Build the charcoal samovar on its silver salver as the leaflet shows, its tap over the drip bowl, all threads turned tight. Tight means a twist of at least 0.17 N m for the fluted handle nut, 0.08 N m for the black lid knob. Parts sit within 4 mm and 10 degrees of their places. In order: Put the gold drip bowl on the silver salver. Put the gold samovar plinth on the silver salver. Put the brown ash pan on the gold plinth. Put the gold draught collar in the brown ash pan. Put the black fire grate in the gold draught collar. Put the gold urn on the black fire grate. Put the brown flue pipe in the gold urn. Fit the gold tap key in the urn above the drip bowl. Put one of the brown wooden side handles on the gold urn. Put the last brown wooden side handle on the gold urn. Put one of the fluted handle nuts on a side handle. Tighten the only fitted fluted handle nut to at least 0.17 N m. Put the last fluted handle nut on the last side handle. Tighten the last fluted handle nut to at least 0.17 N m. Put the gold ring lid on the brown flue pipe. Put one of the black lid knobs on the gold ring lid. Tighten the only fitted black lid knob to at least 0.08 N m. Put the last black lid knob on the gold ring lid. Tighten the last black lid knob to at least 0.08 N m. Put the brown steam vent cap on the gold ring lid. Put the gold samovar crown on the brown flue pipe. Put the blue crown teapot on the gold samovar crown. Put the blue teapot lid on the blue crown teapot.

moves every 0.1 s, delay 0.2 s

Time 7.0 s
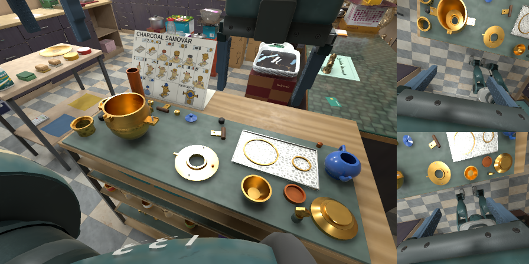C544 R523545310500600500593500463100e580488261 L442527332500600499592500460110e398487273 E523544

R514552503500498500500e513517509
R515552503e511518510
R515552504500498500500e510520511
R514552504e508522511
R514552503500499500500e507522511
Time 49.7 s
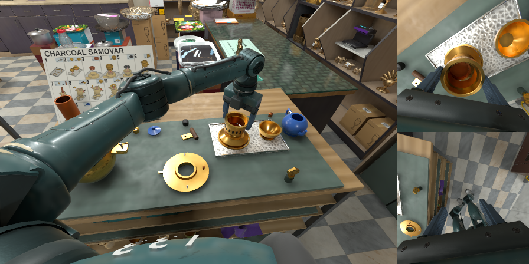C544 R597565271500600500554500416072e631522205 L534610371499600500579501439084e473556329 E523544

L509488510
L506493508
hold
hold
hold
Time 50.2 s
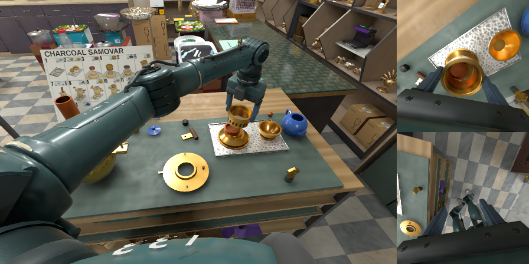C544 R597565271500600500554500416072e630522205 L537605375499600499579500439084e479552327 E523544

L494505497500500498500
L488510494499500496500
L488512494499500496500
L492511495
L497511497
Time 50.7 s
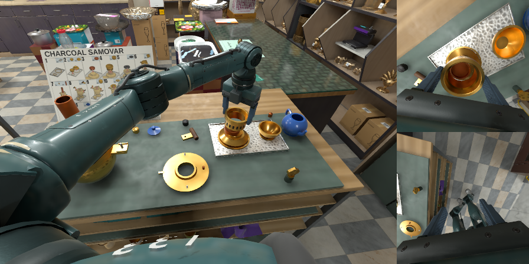C544 R597565271500600500554500416072e631523205 L534607373503600499579497439084e473555329 E523544

L499510500
L500506500
hold
hold
L502499499
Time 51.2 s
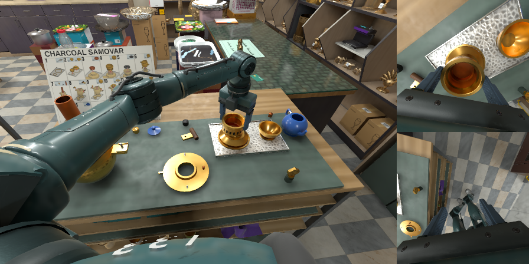C544 R597565271500600500554500416072e631523205 L532612372504600499579496439084e469558329 E523544

L504500499500500499500
L504500499
L504499498
L504499498
L504499498
hold
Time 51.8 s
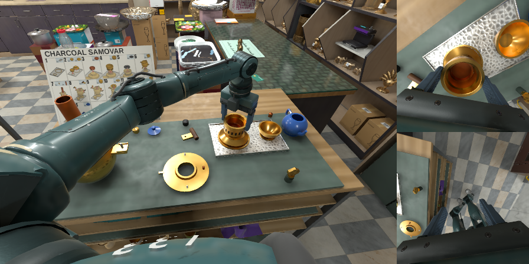C544 R597565271500600500554500416072e631523205 L534612372505600499579496439084e470559329 E523544

hold
hold
L499500501
hold
hold
hold
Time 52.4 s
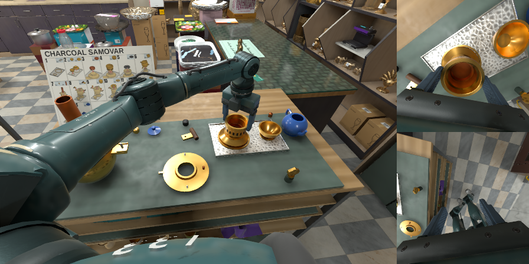C544 R597565271500600500554500416072e631523205 L535612371505600499579496439084e471559329 E523544

L499502500
L499505500
L499507500
L500507500
L500505500
hold
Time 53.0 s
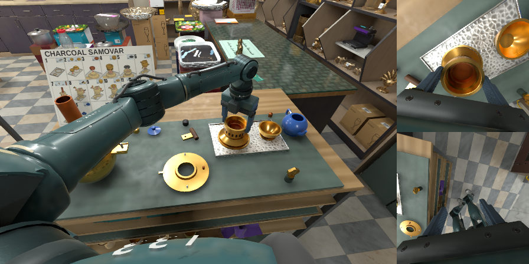C544 R597565271500600500554500416072e631523205 L534615372505600499579495439084e470560329 E523544

hold
L500501500500500500514
hold
hold
hold
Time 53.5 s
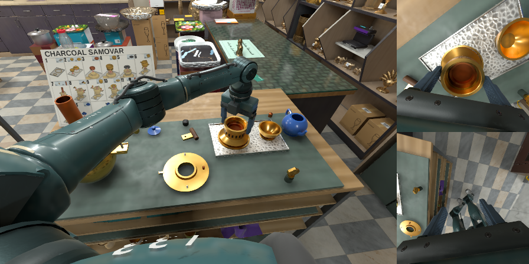C544 R597565271500600500554500416072e631523205 L534616372505600499579495439095e471560329 E523544

L500492500
L499479500
L499470500e496484504
L499469500e497483504
L499477500e498488502
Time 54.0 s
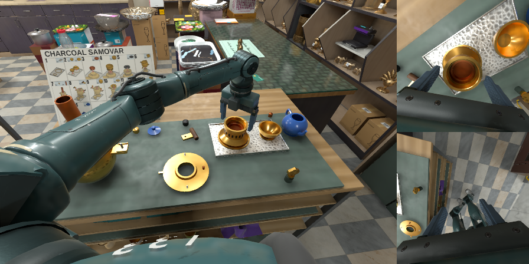C544 R597565271500600500554500416072e631523205 L534610372505600499579495439098e470559329 E523544

hold
hold
hold
L500500500
L500499500
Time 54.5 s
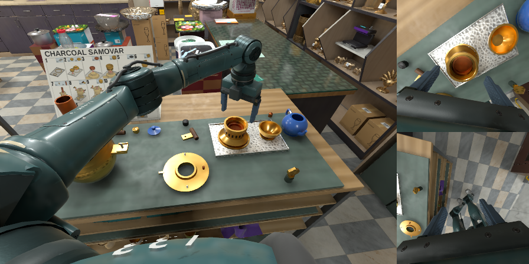C544 R597565271500600500554500416072e631522205 L534602371505600499579495439098e469553330 E523544

R500495500e500495500 L500495500e500495500
R500488500e500488500 L500488500e500488500
R500483500e500483500 L500483500e500483500
R500486500e500485500 L500486500e500485500
R500493500 L500494500
R500499500
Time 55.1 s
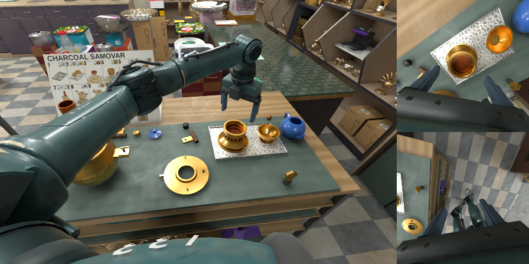C544 R597565271500600500554500416072e631523205 L534602372505600499579495439098e469554330 E523544

hold
hold
L484498501500491500460
L467496501500481500460
L454496501500475500460
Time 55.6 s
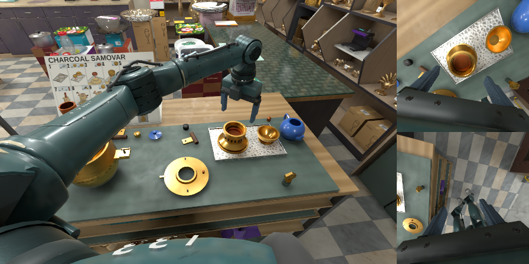C544 R597565271500600500554500416072e630522205 L533602371505600499580495440098e469553330 E523544

L448496501500472500460
L447496501499471500460
L446495500499470500461e451500496
L446495500499470500500
L446495500499470500500
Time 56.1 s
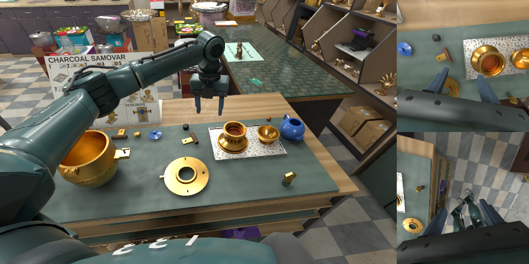C544 R597565271500600500554500416072e630522205 L507600372504600501599496487058e445557332 E523544

L446496501499470500500
L446495501499470501500
L446495501499470501500
L446495501500470500500
L446496500499471500500e465492481
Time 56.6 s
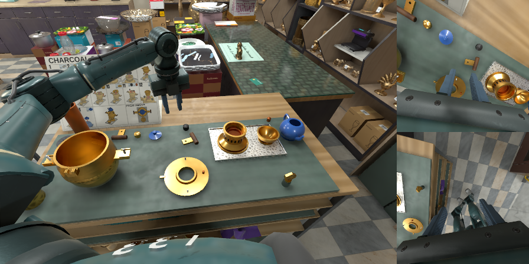C544 R597565271500600500554500416072e631523205 L476597372502600502590497543033e420556326 E523544

L446495500499471500500e467489480
L446495501499470500500
L445495501499470500500
L445495500499470501500
L446495500500470501500
